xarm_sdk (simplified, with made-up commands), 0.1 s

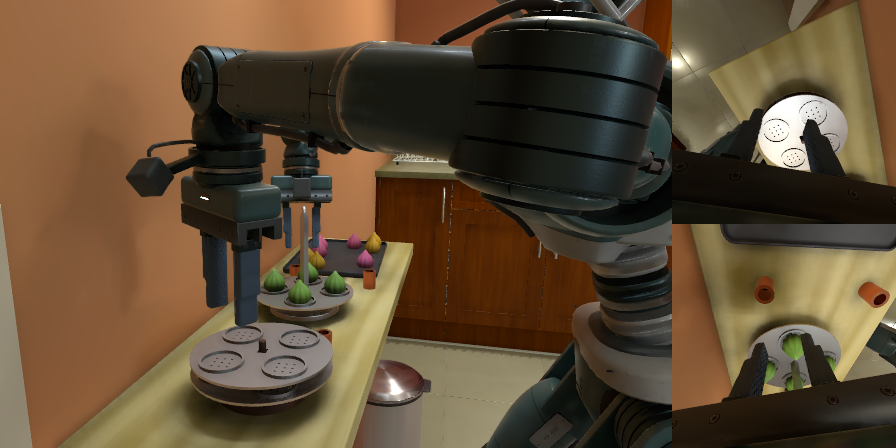R 481 -89 952, -9 24 -97, -94 -34 0, 38. L 408 358 1004, 2 0 -100, 82 -57 2, 46. Base. Camera 188 800 1188, 24 -95 -21, -97 -25 1
right.set_servo_cartesian([481.5, -88.7, 952.3, -180.0, 14.7, -70.1])
right.set_gripper_position(297)
left.set_servo_cartesian([408.0, 357.9, 1003.9, 179.1, -0.4, 55.1])
left.set_gripper_position(357)
base.move(0.0, 0.0, 0.0)

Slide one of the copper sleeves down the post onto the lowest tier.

right.set_servo_cartesian([489.4, -99.8, 948.0, -180.0, 19.9, -77.6])
